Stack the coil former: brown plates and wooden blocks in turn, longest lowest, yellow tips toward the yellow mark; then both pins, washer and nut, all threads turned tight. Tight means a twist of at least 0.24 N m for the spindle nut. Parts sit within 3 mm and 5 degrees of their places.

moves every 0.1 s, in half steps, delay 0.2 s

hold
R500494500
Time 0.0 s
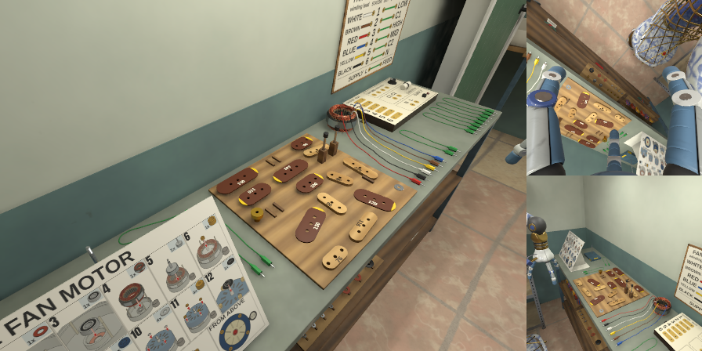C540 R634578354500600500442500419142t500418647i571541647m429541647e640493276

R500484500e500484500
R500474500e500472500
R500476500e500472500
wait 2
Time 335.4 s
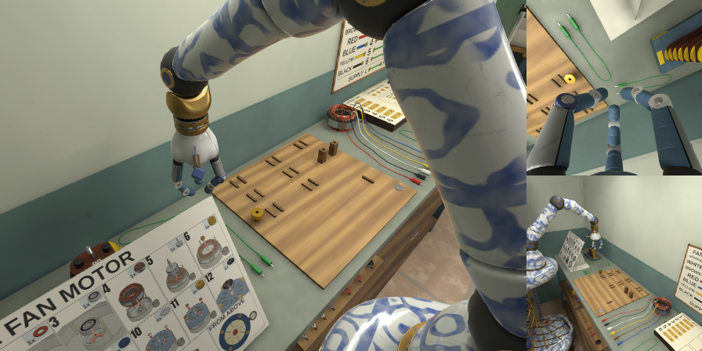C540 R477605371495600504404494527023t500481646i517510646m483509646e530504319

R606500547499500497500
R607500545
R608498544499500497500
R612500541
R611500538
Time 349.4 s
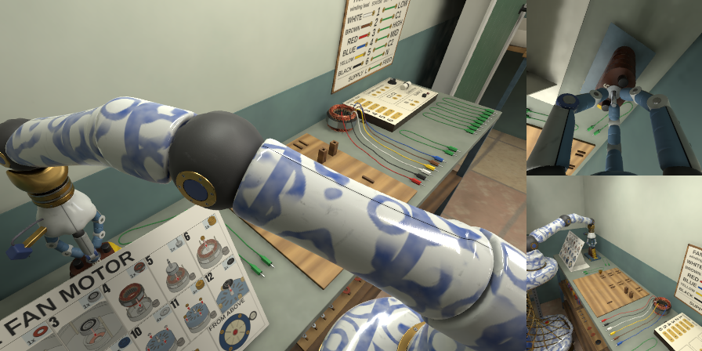C540 R417619337500600500431500572027t500478646i519511647m482511647e492541308

R553416529500484500500
R575428542500472500500
R591446551500460500500
R598464554501452498500
R603478559501448498500
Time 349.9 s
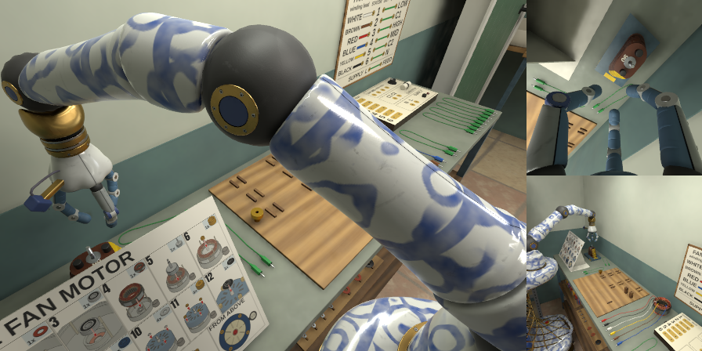C540 R432599346498600500418499557042t500471646i525514647m475515647e505520311

R604488560501446498500
R604496560501444498500
R604500560501446498500
R604504560499446497500
R604510560501446498500
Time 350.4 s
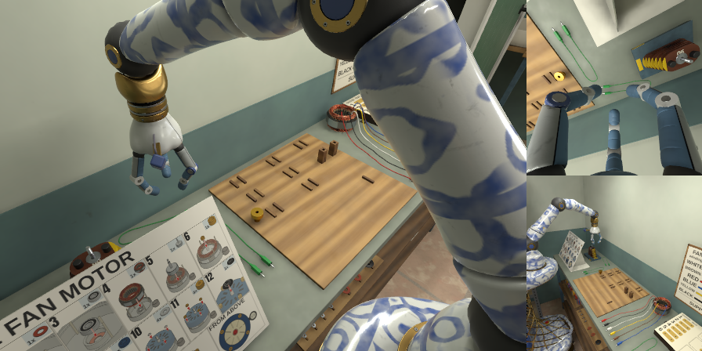C540 R461596362499600500401499510042t500471646i525514647m475515647e524507317

R602522556501446498500
R596536553501446498500
R586558551501454498500
R576578545501464498500
R559594534500476500500
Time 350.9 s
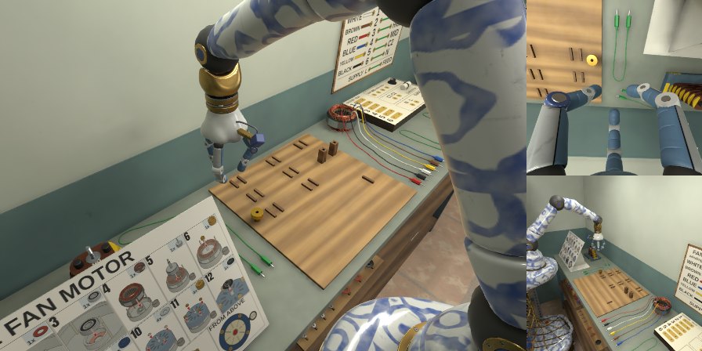C540 R487605378500600500407499462042t500471646i525514647m475515647e537505326

R542602524
R525602513503498499500
R512592506
R504568502
R500544500500500500500
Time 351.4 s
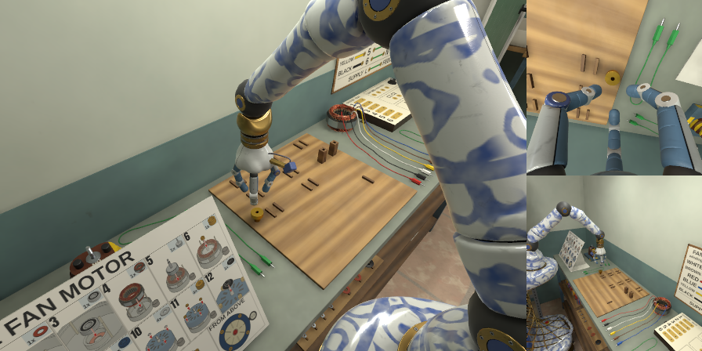C540 R498633384500600500412500452042t500471646i525514647m475515647e537515337

R500522500
hold
hold
hold
hold
R503514499
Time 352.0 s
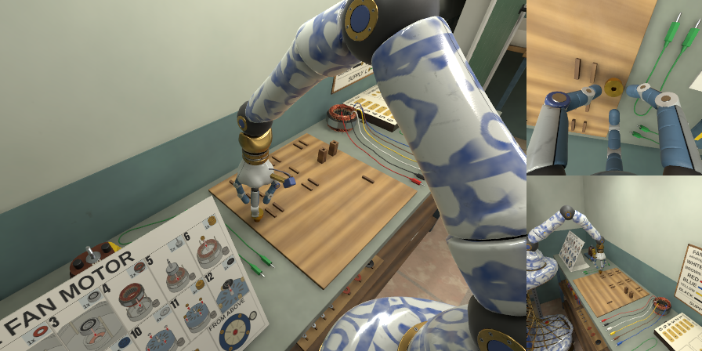C540 R498637384500600500412500452042t500471646i525514647m475515647e536518339

R505526498
R505528498
R503524499
R501520498
R500516500
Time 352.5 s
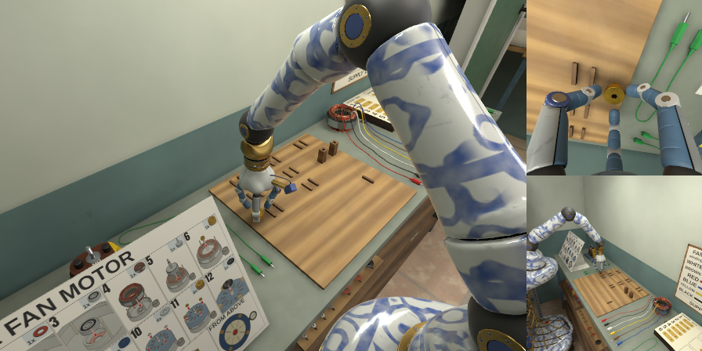C540 R499643383500600500412500452042t500471646i525514647m475515647e535521341

R500508500
hold
hold
Rt500505500i495497500m505497500
hold
Rt500505500m505497500
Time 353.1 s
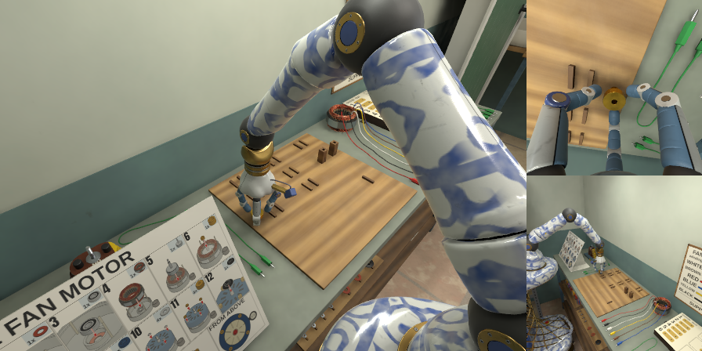C540 R499645383500600500412500452042t500471646i525514647m475515647e534522342

Rt500505500i495497500m505497500
Rt500505500i495497500m501500499
Rt500501500i499499499m502499499
Rt500503498i494496497m507496497
Rt500507497i490494495m512493495
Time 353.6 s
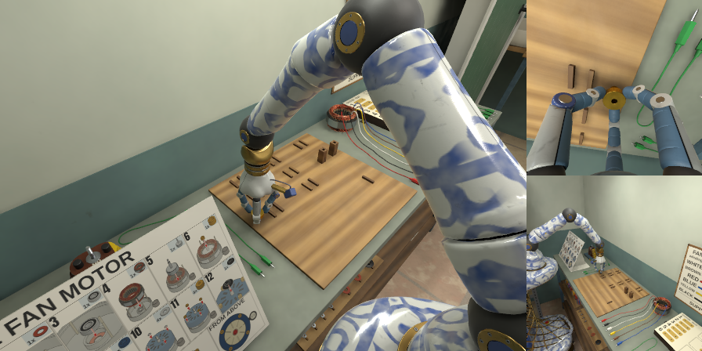C540 R499645383500600500412500452030t500478647i519511648m479512647e534522342

Ri490494495
Rt500507497
hold
hold
R500486500
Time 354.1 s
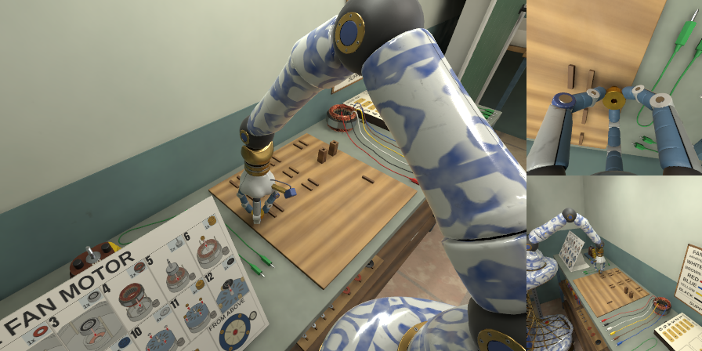C540 R499645383500600500412500452028t500478646i519510646m481511647e534522342

R500468500
R499448497
R496430496
R488410494500494500500t500509497i488494495m512493495
R479400489500486500500t500510496i487493494m513492494
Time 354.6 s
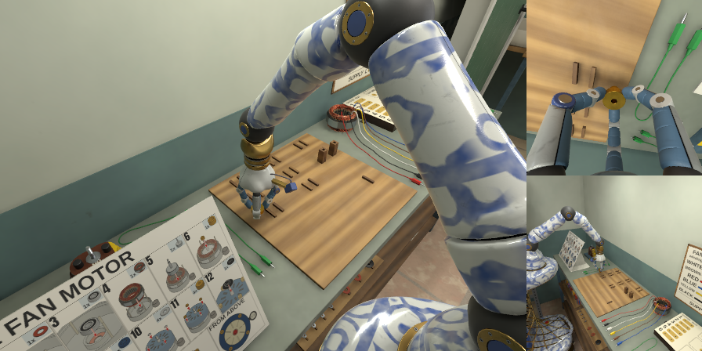C540 R498637383500600500412500452028t500478646i519510646m481511647e537516338

R462400478500472500500i486493493m514492493
R448408469500456500500
R431424463500444500500
R420440455498438499500
R409458449498438499500
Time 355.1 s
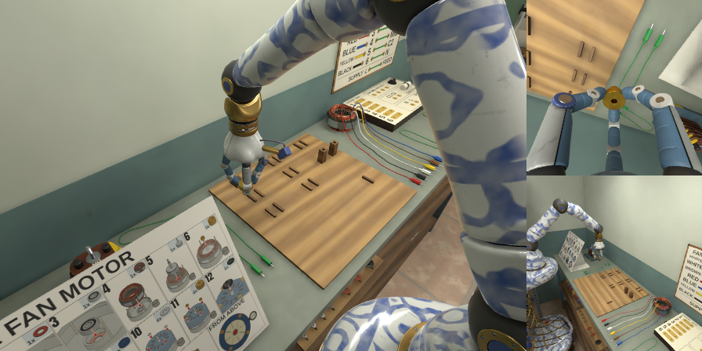C540 R489611378500600501428500431027t500478646i519510646m481510646e538506328

R406472448500438500500
R404486447500436500500
R402494446499436502500
R402498446499438502500
R402500446502438501500
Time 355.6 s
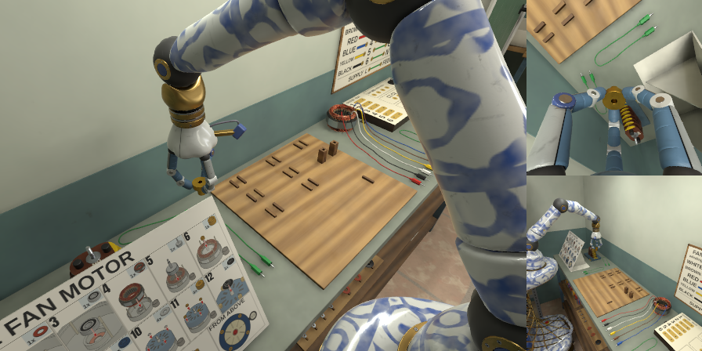C540 R463603363501600500480500402027t500478646i518510646m481510646e528511327

R400500445502438501500
R401502443499438502500
R404504447499444502500
R406508448501452503500
R414512452501468503500
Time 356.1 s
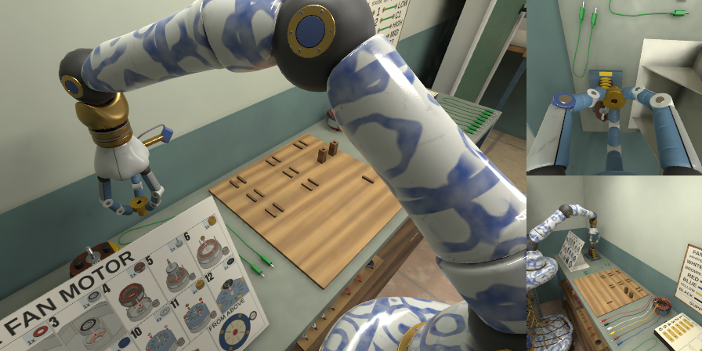C540 R434603347501600500543499410027t500478646i518510646m481510646e510525325

R429516459501484503500
R452520476502494501500
R473520486500498500500m514494494
R489512495
R496504498
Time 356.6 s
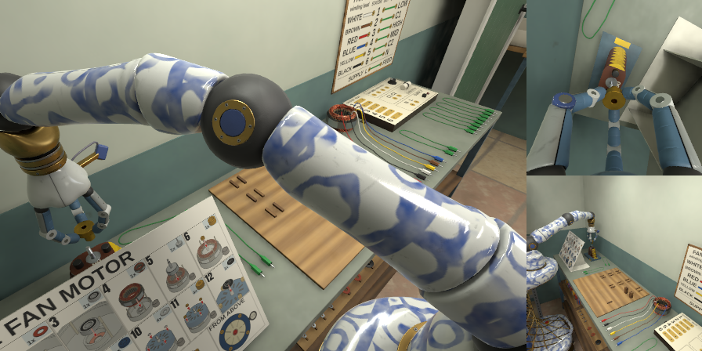C540 R418608337500600500557500418027t500478646i518510646m481510646e496541317

hold
hold
R500506500
R500514500
R500518500
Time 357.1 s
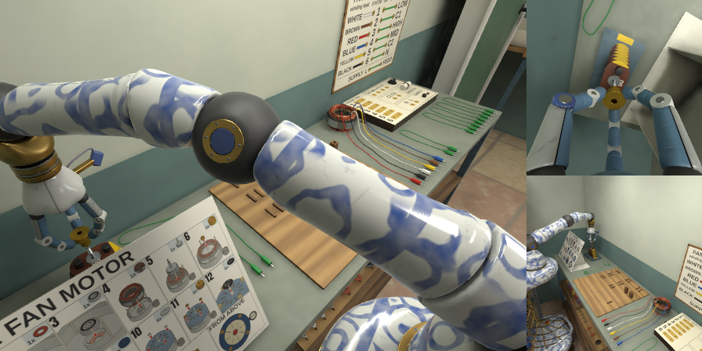C540 R417609337500600500557500418027t500478646i519510646m481511647e495542317

R501514498
R501508498
R502502501
hold
hold
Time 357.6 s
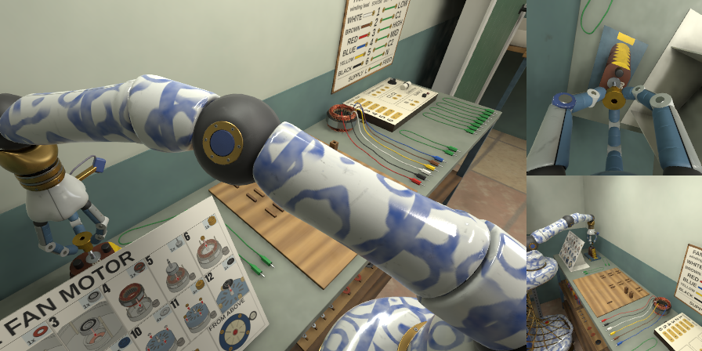C540 R416613337500600500557500418027t500478646i519510646m481511647e495543317

hold
R500502500
R500508500
R500510500
R502510501
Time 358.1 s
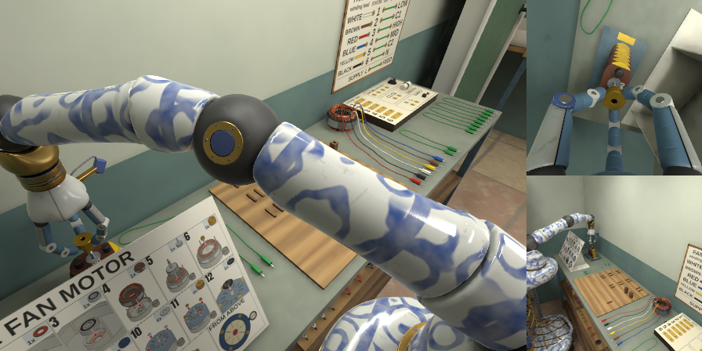C540 R416614337500600500557500418027t500478646i519510646m481511647e495543317

R502508501
R502508501
R500508500
R499508502
R502510501
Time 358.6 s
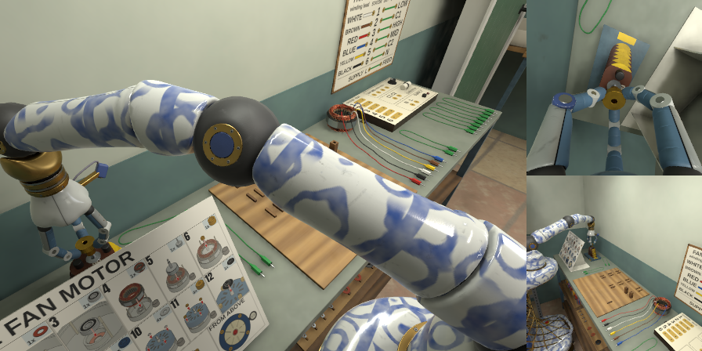C540 R416617337500600500557500418027t500478646i518511646m481511647e495544318

R502510501
R502508501
R500506500
R502498501
hold
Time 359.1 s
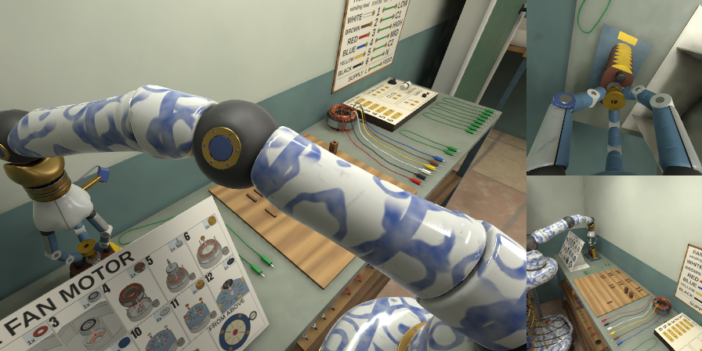C540 R416619337500600500557500418027t500478646i518511646m481511647e495545318

hold
R502498501
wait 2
R502498501500508500500
R502498501500524500500i488493494m513493494
R502498501500542500500
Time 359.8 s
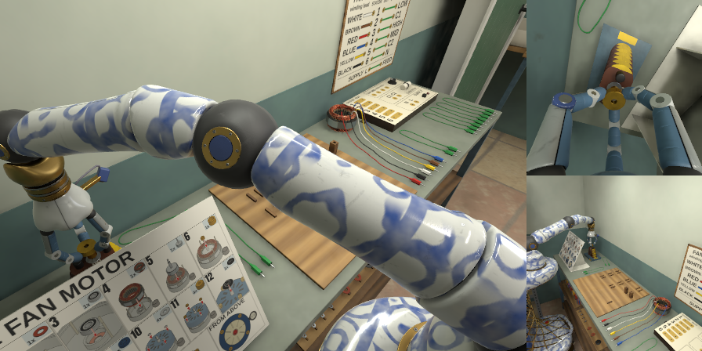C540 R416618337500600500553500415027t500478646i518511646m481511647e495544318

R502498501500562500500
R502498501500580500500
R502498501498594499500
R502498501498602499500
R502498501500602500500
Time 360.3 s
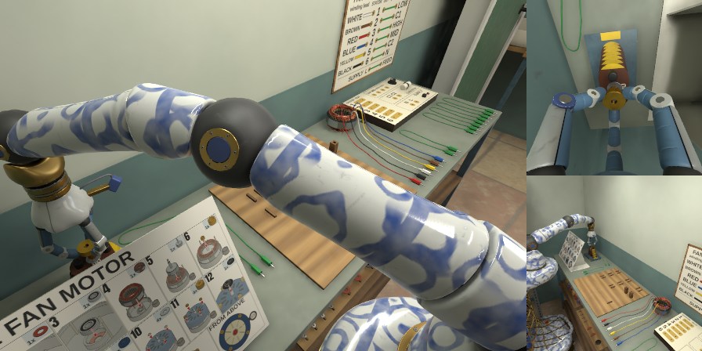C540 R416618337500600500496500400027t500478646i518511646m481511647e495543316

R502498501500602500500
R502498501498604499500
R502498501498604499500
R501498498498602499500
R501498498498602499500
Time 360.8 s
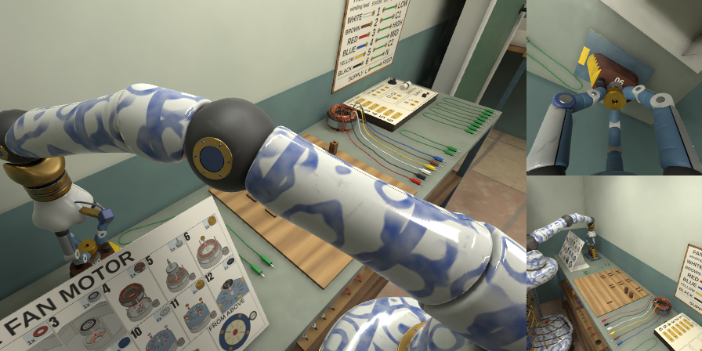C540 R416618337500600500416500446027t500479646i519511646m481512647e494542314

R500498500498602499500
R500498500498602499500
R502498501500602500500i487494494m511492494
R502500501500602500500
R500498500498602499500
